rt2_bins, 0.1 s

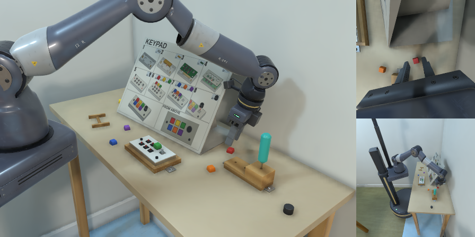R 433 -440 847, 3 28 -96, 99 -13 0, 34. Camera -389 -670 1308, 81 40 -43, 45 -89 1

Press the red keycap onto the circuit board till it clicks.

0 128 128 128 128 128 128 177
